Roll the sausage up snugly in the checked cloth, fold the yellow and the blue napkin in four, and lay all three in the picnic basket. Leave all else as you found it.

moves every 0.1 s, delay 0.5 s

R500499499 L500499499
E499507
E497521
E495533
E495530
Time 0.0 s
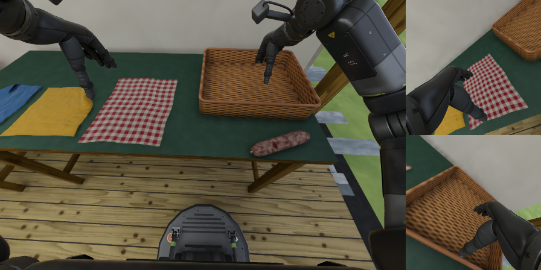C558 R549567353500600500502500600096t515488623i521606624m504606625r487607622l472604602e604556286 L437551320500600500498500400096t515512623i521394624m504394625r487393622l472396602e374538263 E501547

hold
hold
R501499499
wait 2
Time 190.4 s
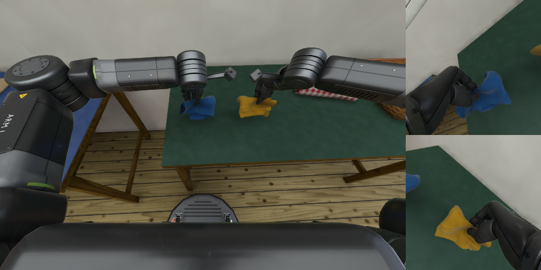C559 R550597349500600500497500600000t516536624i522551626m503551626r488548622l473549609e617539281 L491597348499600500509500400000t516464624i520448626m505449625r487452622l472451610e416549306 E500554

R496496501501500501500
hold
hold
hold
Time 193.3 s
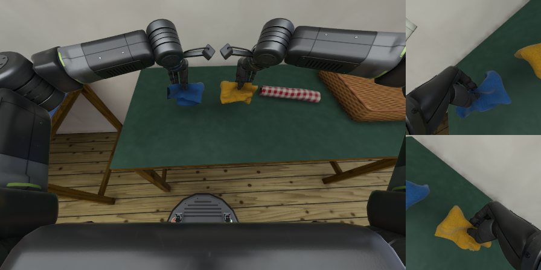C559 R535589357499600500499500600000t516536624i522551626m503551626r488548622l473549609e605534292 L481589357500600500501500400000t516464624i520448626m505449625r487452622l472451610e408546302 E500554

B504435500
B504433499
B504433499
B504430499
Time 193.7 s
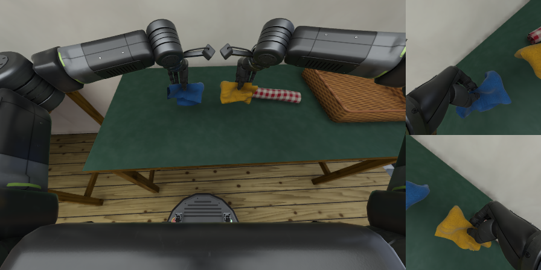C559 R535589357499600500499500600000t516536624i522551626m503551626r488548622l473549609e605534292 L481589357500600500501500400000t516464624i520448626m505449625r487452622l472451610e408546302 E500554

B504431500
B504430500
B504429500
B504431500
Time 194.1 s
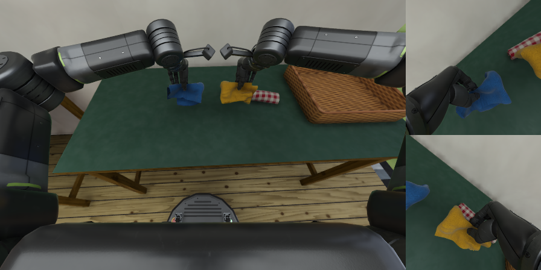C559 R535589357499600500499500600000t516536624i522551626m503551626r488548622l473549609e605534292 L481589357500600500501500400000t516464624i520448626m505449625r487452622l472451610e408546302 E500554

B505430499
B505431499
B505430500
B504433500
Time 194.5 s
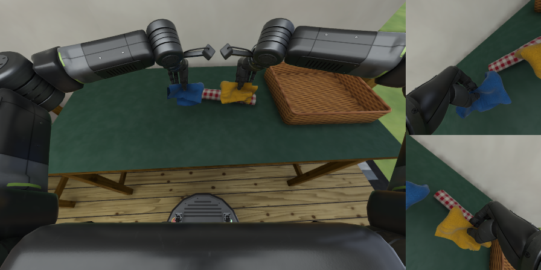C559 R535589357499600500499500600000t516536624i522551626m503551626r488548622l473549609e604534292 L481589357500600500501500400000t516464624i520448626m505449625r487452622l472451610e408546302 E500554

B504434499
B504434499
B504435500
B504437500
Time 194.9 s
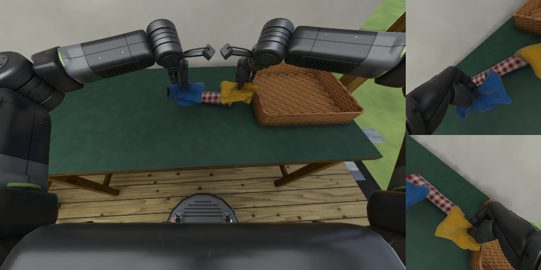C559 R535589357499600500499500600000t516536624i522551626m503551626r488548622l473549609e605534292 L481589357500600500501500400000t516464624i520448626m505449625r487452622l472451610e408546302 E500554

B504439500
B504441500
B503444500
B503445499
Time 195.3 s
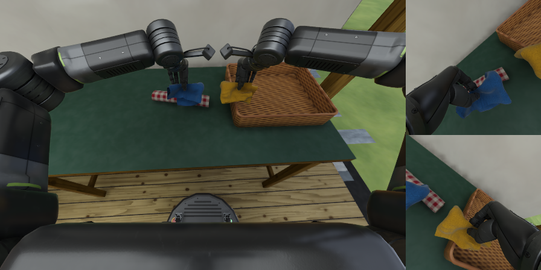C559 R535589357499600500499500600000t516536624i522551626m503551626r488548622l473549609e601534292 L481589357500600500501500400000t516464624i520448626m505449625r487452622l472451610e404546302 E500554

B503447499
B503451500
B503452500
R499499499 B503456500
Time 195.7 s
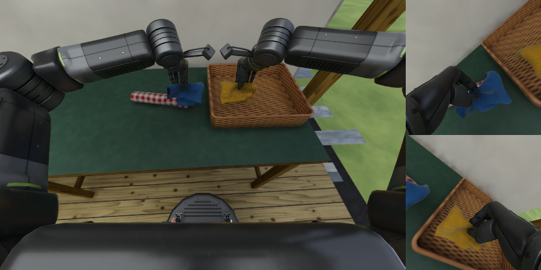C559 R535589357499600500499500600000t516536624i522551626m503551626r488548622l473549609e604534292 L481589357500600500501500400000t516464624i520448626m505449625r487452622l472451610e407546302 E500554

B503460500
B502463500
B502465500
B502469500
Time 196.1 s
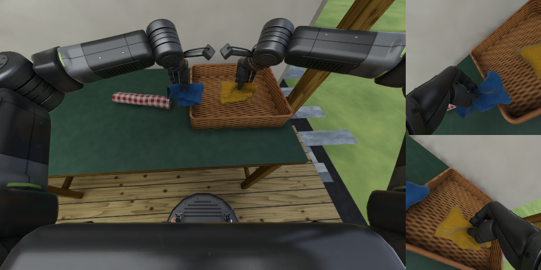C559 R535589357499600500499500600000t516536624i522551626m503551626r488548622l473549609e604534292 L481589357500600500501500400000t516464624i520448626m505449625r487452622l472451610e407546302 E500554

B502473500
B502476499
B501479499
B501483500
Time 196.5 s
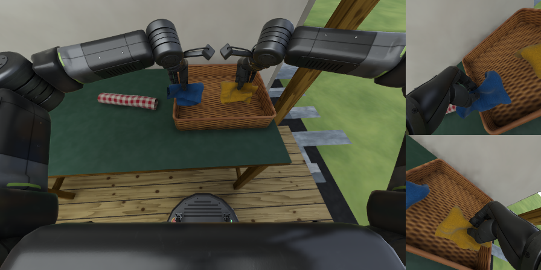C559 R535589357499600500499500600000t516536624i522551626m503551626r488548622l473549609e604534292 L481589357500600500501500400000t516464624i520448626m505449625r487452622l472451610e407546302 E500554

B501487501
B501491500
B500494500
hold
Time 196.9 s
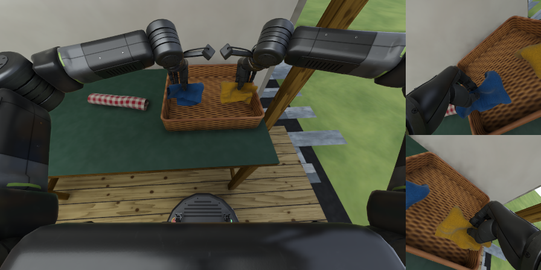C559 R535589357499600500499500600000t516536624i522551626m503551626r488548622l473549609e604534292 L481589357500600500501500400000t516464624i520448626m505449625r487452622l472451610e407546302 E500554

hold
hold
hold
hold
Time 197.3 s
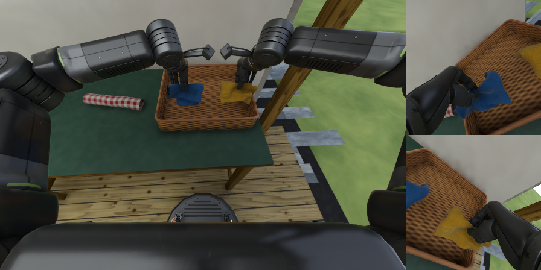C559 R535589357499600500499500600000t516536624i522551626m503551626r488548622l473549609e604534292 L481589357500600500501500400000t516464624i520448626m505449625r487452622l472451610e407546302 E500554

R500499501 L500499501
R497502509498499500500 L498502509498501500500
R494507519496499500500 L496506519496502500500
R490511531494498500500 L493511530494502500500
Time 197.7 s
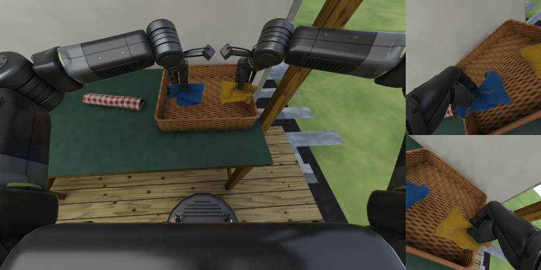C559 R535589357499600500499500600000t516536624i522551626m503551626r488548622l473549609e605534292 L481589357500600500501500400000t516464624i520448626m505449625r487452622l472451610e408546302 E500554

R489514539493498499500 L491514538493503500500
R488515542492498499500 L491515541492503500500
R489517541492498499500e458511522 L492516540492503500500
R490522534493498500500 L494521534493503500500
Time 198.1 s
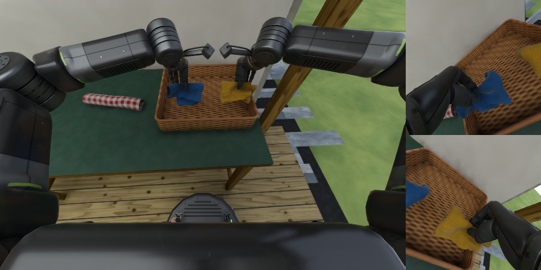C559 R534590361499600498498502600000t516536624i522551626m503551626r488548622l473549609e602535295 L481590361500600497500497400000t516464624i520448626m505449625r487452622l472451610e409547303 E500554

R493527526494498500500 L495527526494502500500
R496534516495499500500 L497533516495501500500
R499535508496500499500 L498535507496500500500e515515503
R500531496496500499500 L500532496497500500500e507513501
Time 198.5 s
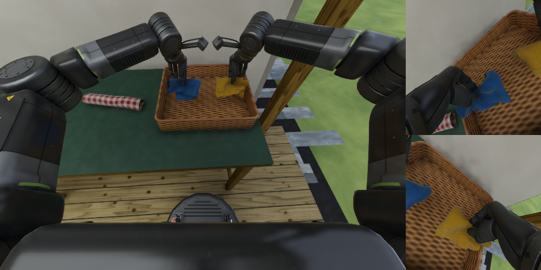C559 R530597377501599486496514599000t516536624i522551626m503551626r488548622l473549609e588539303 L478597376499599486496486401000t516464624i520448626m505449625r487452622l472451610e417550306 E500554

R500525487496500500500 L501525487497500501500
R500516479496500500500 L501516479496500501500
R501511475496500500500 L500510475496500500500
R502507473496500500500 L500507473496500500500
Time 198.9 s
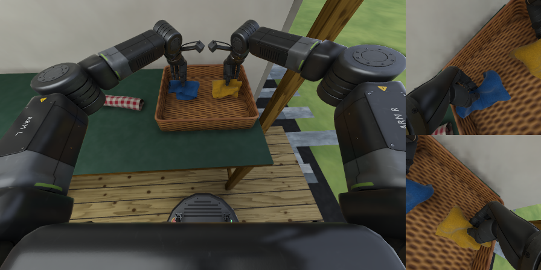C559 R528610384501598478494522597000t516536624i522551626m503551626r488548622l473549609e576548307 L476610383499597477494477403000t516464624i520448626m505449625r487452622l472451610e425556308 E500554

R502507473e516498495 L501507473
R501507474501500500500 L501507474501500500500
R501507475505501500500 L501507475504500500500
R501508476508500500500 L500509476508500500500e479504491
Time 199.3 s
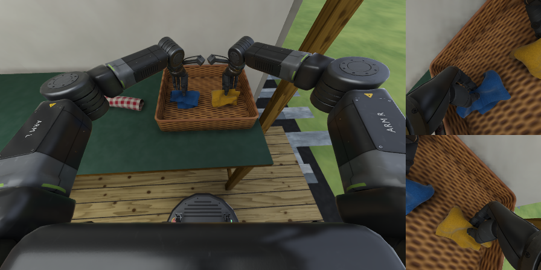C559 R528618378501596472494528596000t516536624i522551626m503551626r488548622l473549609e579551307 L476618377498596473494472404000t516464624i520448626m505449625r487452622l472451610e423560307 E500554

R501510479511500500500 L500511479511500499500e480505491
R501513487513500501500 L500513487514500499500
R500514495515500501500 L500513495515500499500
R500512500513500501500 L500511500513500499500
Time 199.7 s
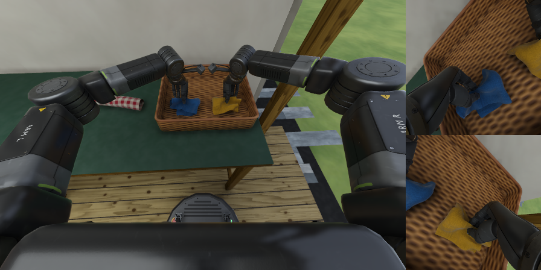C559 R529621367501596473494527596000t516536624i522551626m503551626r488548622l473549609e587550304 L477621367498596473494473404000t516464624i520448626m505449625r487452622l472451610e415562304 E500554

R499509500510500501500 L500509500509500499500m500511495
L500505500505500499500
hold
R500504499500500500500
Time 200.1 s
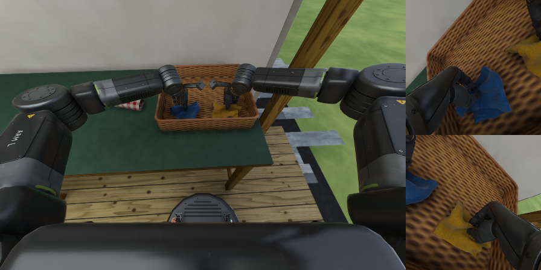C559 R529626363501600491494509599000t516536624i522551626m503551626r488548622l473549609e594552301 L477626362499600491494491401000t516464624i520448626m505450625r487452622l472451610e408565301 E500554

hold
hold
hold
Lt496504499i500494501m499493500r501493500l499494500
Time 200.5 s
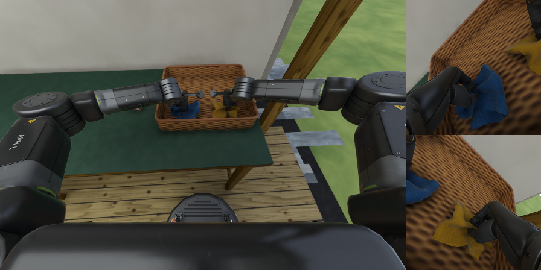C559 R529628364500600500494500600000t516536624i522551626m503551626r488548622l473549609e595554301 L477628363500600500494500400000t516464624i520448626m505450626r487452622l472451610e407567300 E500554

Lt493525501l496489503
Lt493527501m500493500r501493500l496488503
Lt495527500i500494501m500493500r501492500l497488502
Lt497517498i500494500m500493499r501492501l498487500
Li500494501m500492500r500491501l499487500
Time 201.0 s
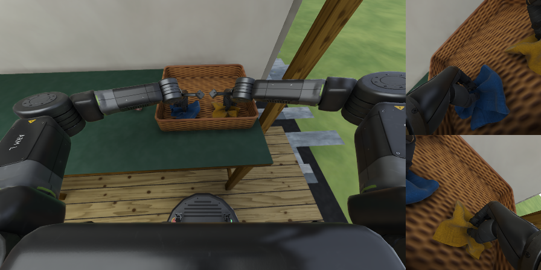C559 R529628364500600500494500600000t516536624i522551626m503551626r488548622l473549609e595554301 L477628363500600500494500400001t516464624i520448626m505449626r487451622l472450610e407567300 E500554

L499501500t499504499i500494500m500491501r500490501l500487499
Li500492501m500490502r500490501l501487498
Li500492501m500490501r500490501l501487497
Li500490501m500490501r499490500l502487497
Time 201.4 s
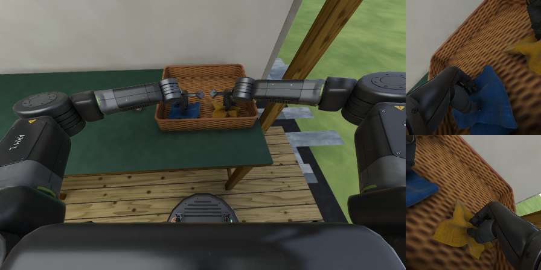C559 R529628364500600500494500600000t516536624i522551626m503551626r488548622l473549609e595554301 L477628363500600500494500400036t508493625i520445625m504440625r489440622l467434613e407567300 E500554

Li500489501m500489501r499490500l504492498
Li500489501m500489501r499490499l505495498
Li500488501m500489500r500490499l503497499
Li501488501m500489500r500490499
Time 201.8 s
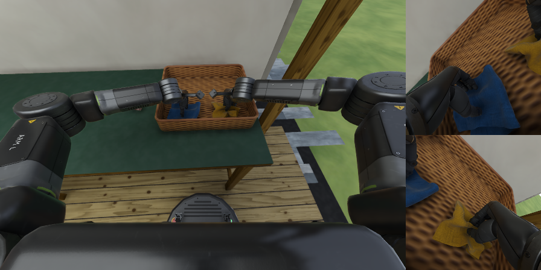C559 R529628364500600500494500600000t516536624i522551626m503551626r488548622l473549609e595554301 L477628363500600500494500400048t507497624i520439625m504431625r489428623l468416611e407567300 E500554

Rt497502498i498506501m501507500r501507500l499506500 Li501488500m499489500r500492499
Rt493473501l498509502 Li501488500m499492500
Rt493473501i498506501m501507500r501507500l497512503 Li500489499
Rt495473501i499506501m501507500r501507500l498512502 Li500489499m500497500
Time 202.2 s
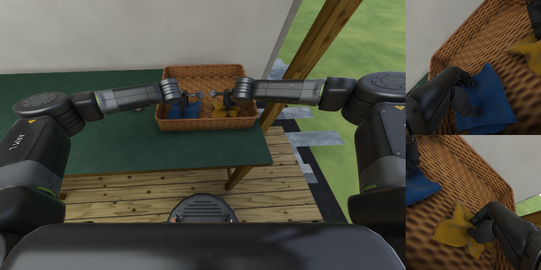C559 R529628364500600500494500600000t516536624i522551626m503551626r488548622l473549609e595554301 L477628363500600500494500400058t507497624i520428626m505420626r488416623l473409609e406567300 E500554

Rt497483499m500507500r500508500l498513501
Rt498491499i500506501m500508500r500508501l499513500
Ri500506501m500509501r500510501l500513500
Ri500506501m500510501r500510501l501513499
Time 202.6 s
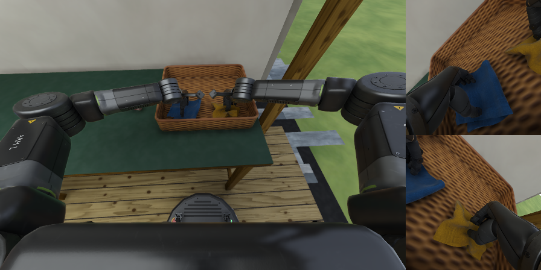C559 R529628364500600500494500600022t511519625i520554626m504557625r489554622l471558611e595554300 L477628363501600500494501400070t507497624i521416626m504409625r488408622l472407608e406567300 E500554

Ri500506501m500510501r500510501l502512498
Ri500506501m500510501r499510500l503510498
Ri500506500m500510500r499510500l503507498
Ri500506500m500510500r499510499l502504499
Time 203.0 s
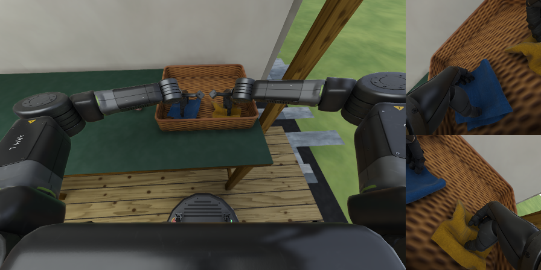C559 R529628364499600500494500600043t508503624i520556626m504566625r489564623l469574612e595554300 L477628363500600500494501400073t507497624i521409625m504409625r488408622l472407608e406567300 E500554

Ri500507500m500511500r500510499l501504499
Ri500510501m500511500r500510499l500502500
Ri500511501m500509500r500509499l500503499
Ri501511501l500503499
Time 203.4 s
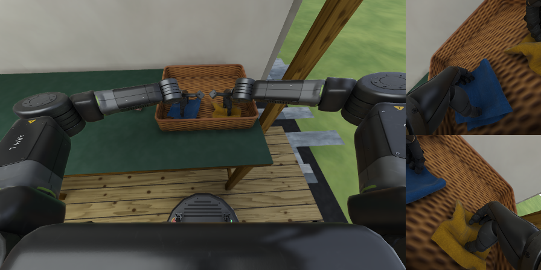C559 R529628364499600500494499600051t507503624i520560626m504577626r488577623l472587609e595554300 L477628363500600500494501400073t507497624i521409625m504409625r488408622l472407608e406567300 E500554

Ri501511501
Ri501512501
Ri500512500
Ri500511500
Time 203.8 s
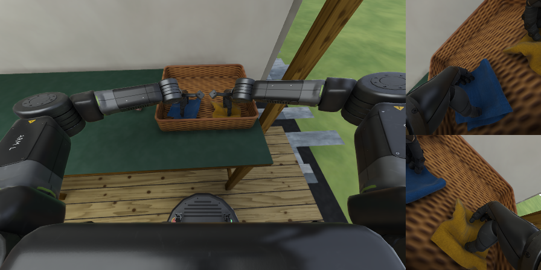C559 R529628364499600501494499600061t507503624i520568626m504589626r488590622l473591609e595554300 L477628363500600500494501400073t507497624i521409625m504409625r488408622l472407608e406567300 E500554

Ri500510499
Ri501511499
hold
hold
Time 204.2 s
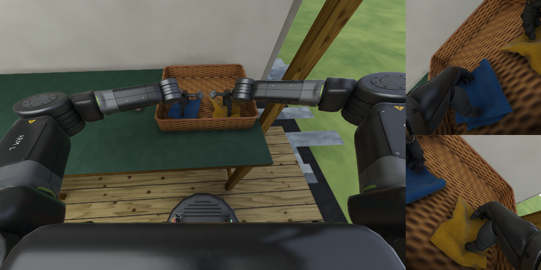C559 R529628364499600501494499600067t507503624i521578627m504592626r488592622l473594607e595554300 L477628363500600500494501400073t507497624i521409625m504409625r488408622l472407608e406567300 E500554

hold
R500487499t508496501i500503500m500503500r500503500l500502499 L499487499t508503501i500498500m500497500r500498500l500498499
R500473499t508494501i500506500m500507500r500506500l500504498e501483500 L499473499t510508501i501493500m500493500r500494500l500495498
R500456500e504474498 L500455500500500500500t508507500
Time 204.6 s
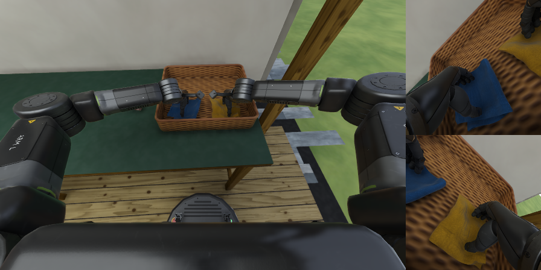C559 R529628364499600501494499600074t507503624i521590626m504592625r488592622l473594607e595555300 L477628363500600500494501400073t507497624i521409625m504409625r488408622l472407608e406567300 E500554

R501447499t502497500m500503500e505471496 L500446499t502504500i500497500m500497500e497472503
R502442498e505471495 L497442499e496469501
R503445496e506472493 L491446500t499500500
R509459491l499503499 L474460502t499499500
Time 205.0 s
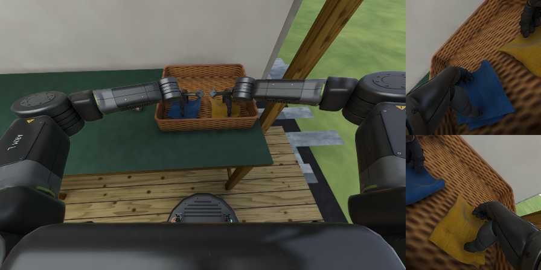C559 R529624363500600500494500600081t513499625i521595626m504595626r488595622l473594607e596552299 L477624363500600500494500400080t514500625i521406626m504406625r488405622l473406608e406565300 E500554

R516476485 L458478505500501500500
R521489481500501500500 L446491507500501500500
R521494480 L444497507500502500500
R522498480500501500500 L443500507e471499476
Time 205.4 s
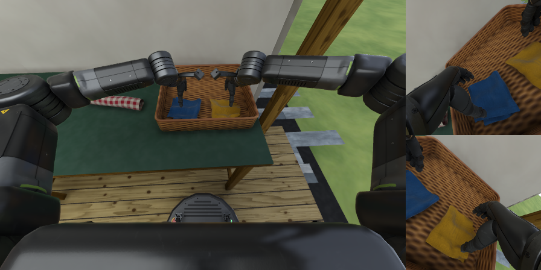C559 R530603363500600500494500600087t515496625i521598626m504598626r488598622l473595607e598540298 L475602363500600500494500400087t516504625i521403626m504403625r488402622l472402606e403554300 E500554

R522498480 L444501507500501500500e474498476
R523499480499501499500 L444501507500501501500
R523498480 L443501507
R523499480499501500500 L443501506500501500500
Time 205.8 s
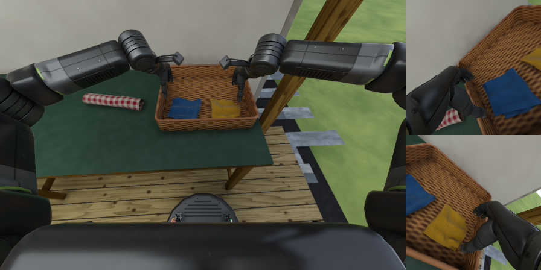C559 R537596357500600500495500600087t515496625i521598626m504598626r488598622l472598606e607537291 L457597366500600500492500400086t515503625i521403626m504403625r488402622l472402606e392552292 E500554

R522498480500501500500 L444500506500502500500
R522498480500501500500 L444500507
R522498480 L444500507500501500500e490500486
R523498480499501500500 L444501507500501500500e493499491
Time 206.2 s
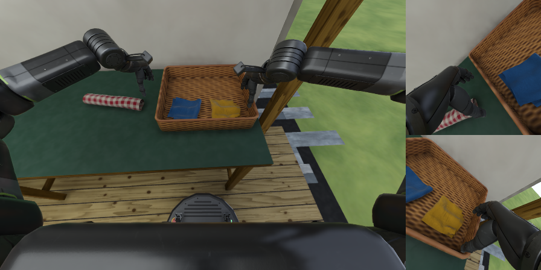C559 R546596349500600500496500600087t515496625i521598626m504598626r488598622l472598606e615538284 L434598369500600500491500400086t515503625i521403626m504403625r488402622l472402606e382552283 E500554

R523498480 L444500507e495499493
R523498480500501500500 L444501507500501501500
R524498479500501500500 L446503506500502501500
R530498474 L454513505
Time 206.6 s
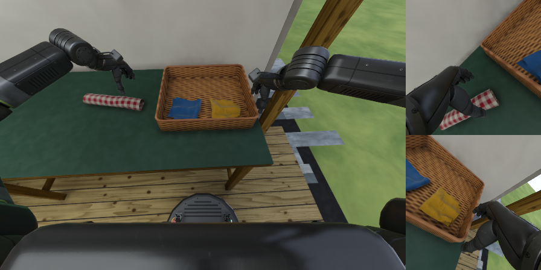C559 R555595342500600500498500600087t515496625i521598626m504598626r488598622l472598606e623540274 L411598372500600499489499401086t515503625i521403626m504403625r488402622l472402606e377553276 E500554

R535498469 L465521504
R532498471 L481525502
R524498478 L494520500
R513498489 L500512500501500500500
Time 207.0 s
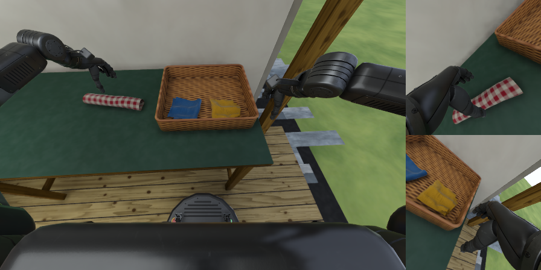C559 R564595334500600500499500600087t515496625i521598626m504598626r488598622l472598606e630542263 L389599375500600499487499401086t515503625i521403626m504403625r488402622l472402606e376553274 E500554

R505499496
hold
L500499499
hold
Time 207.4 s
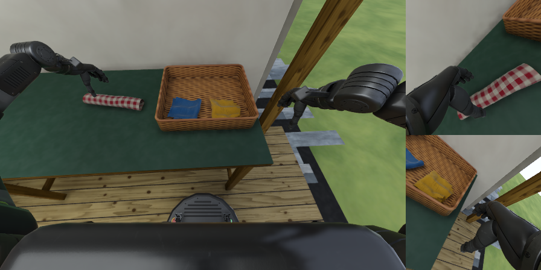C559 R576594323500600500499500600087t515496625i521598626m504598626r488598622l472598606e635547246 L379608377500600499486499401086t515503625i521403626m504403625r488402622l472402606e377557276 E500554

hold
hold
R501499500 L501499499
hold
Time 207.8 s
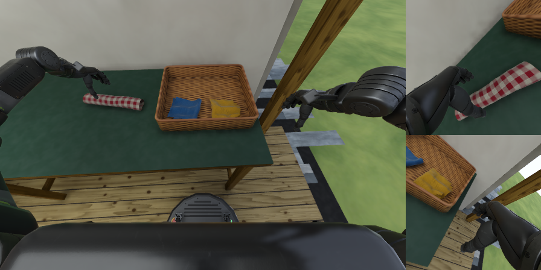C559 R577594322500600499499501600087t515496625i521598626m504598626r488598622l472598606e636547244 L379609377500600500486500401086t515503625i521403626m504403625r488402622l472402606e377558276 E500554

R501499499
hold
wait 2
L501509500r500503500l500502501
L501519500t500491501i500504501m500503500
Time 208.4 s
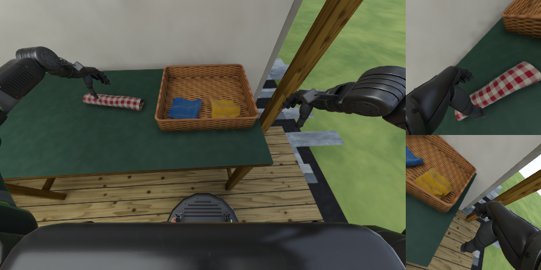C559 R577594322500600499499501600087t515496625i521598626m504598626r488598622l472598606e636547244 L379609376500600500486500401086t515503625i521403626m504403625r488402622l472402606e377558275 E500554

L502527500t500498500i500502500m500502500r500501500
L501527500t500494501i500503500m500502500r500501500
L501527499t500483500i500509500m500505500e503508502
L500525499t500501500i500499500m500501500
L500519499t500493500i500503500m500503500
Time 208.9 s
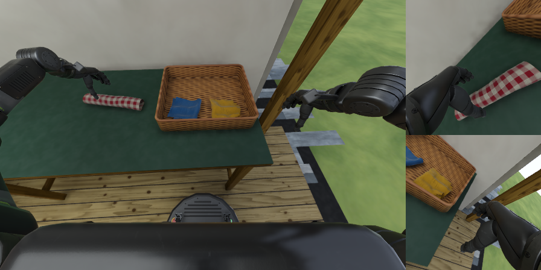C559 R577594322500600499499501600087t515496625i521598626m504598626r488598622l472598606e636547244 L380612377500600500486500401086t515503625i521403626m504403625r488403622l472403606e377560276 E500554

L501514499t500511499i500496499m500498500
hold
L500501500
hold
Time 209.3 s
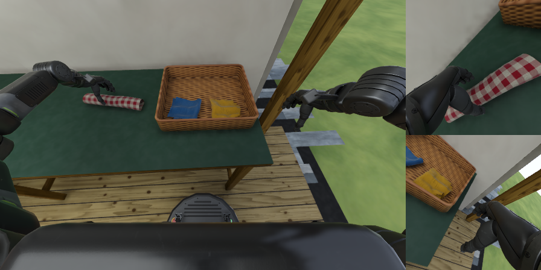C559 R577594322500600499499501600087t515496625i521598626m504598626r488598622l472598606e636547244 L380623377500600500486500401067t515490626i521410626m504407625r488405622l472404607e378563277 E500554

L500499499i500499500
hold
Lt500496500i500507500m500506500r500505500l500505502
Lt500490500i500513500m500511500r500510500l500510503
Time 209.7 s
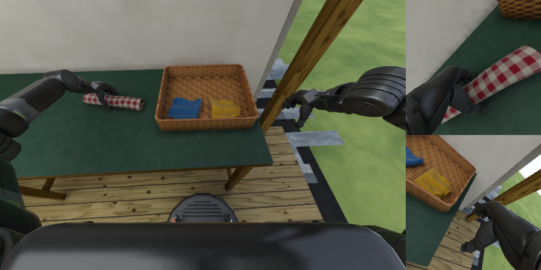C559 R577594322500600499499501600087t515496625i521598626m504598626r488598622l472598606e636547244 L380628377500600500486500401077t515499625i521407625m504406625r488405622l472404607e379565277 E500554

Lt500490500i500513500m500512500r500511500l500511502
Lt500490500i500512500m500512500r500511500l500511501
Lt500491500i500512500m500512500r500512500l500511500
Lt500491500i500512500m500512500r500512500l500511500
Lt500491500i500511500m500512500r500512500l500510500
Lt500496499i500503499m500501499r500506500l500504500
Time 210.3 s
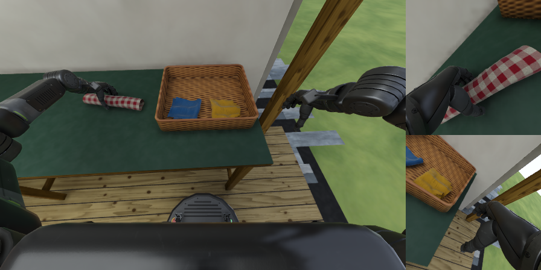C559 R577594322500600499499501600087t515496625i521598626m504598626r488598622l472598606e636547244 L380628377500600500486500401065t515494625i521415625m504413625r488412622l472412609e379565277 E500554

Lt500484498i500506498m500502498
Lt500474496i500510497m500504498r500503499
Lt500473496i500512498m500506499r500505498l500501500
Lt500473496
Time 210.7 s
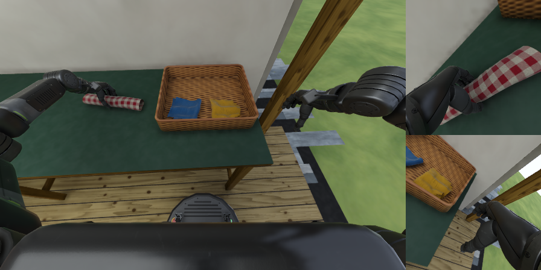C559 R577594322500600499499501600087t515496625i521598626m504598626r488598622l472598606e636547244 L380628377500600500486500401049t516489625i521425626m504425626r488425622l472426610e379565277 E500554

Lt500473495i500513497m500507498r500505499
Lr500504499l500502500
hold
hold
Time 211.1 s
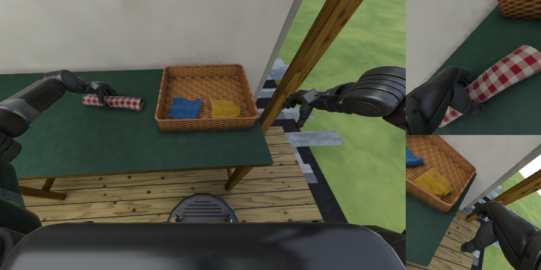C559 R577594322500600499499501600087t515496625i521598626m504598626r488598622l472598606e636547244 L380628377500600500486500401048t516489625i521426625m504426625r488427622l472428610e379565277 E500554

hold
hold
L501499501
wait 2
L500499499
hold
L500498499
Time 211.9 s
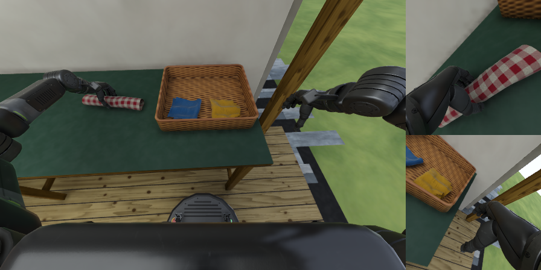C559 R577594322500600499499501600087t515496625i521598626m504598626r488598622l472598606e636547244 L380628377500600500486500401048t517489624i521426625m504426625r487427622l472430610e379565277 E500554

L500492499
L500485499
L500476500
L501470500
L501466499
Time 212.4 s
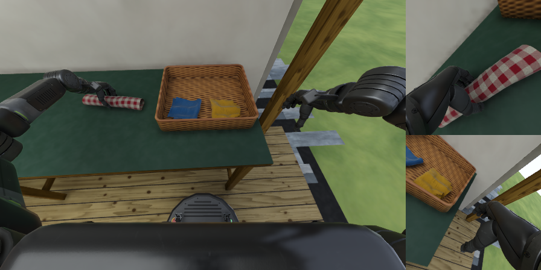C559 R577594322500600499499501600087t515496625i521598626m504598626r488598622l472598606e636547244 L380628377500600500486500401048t517489624i521426625m504426625r487427622l472430610e379565277 E500554

L500468498
L500474499
L501482499
L501489499
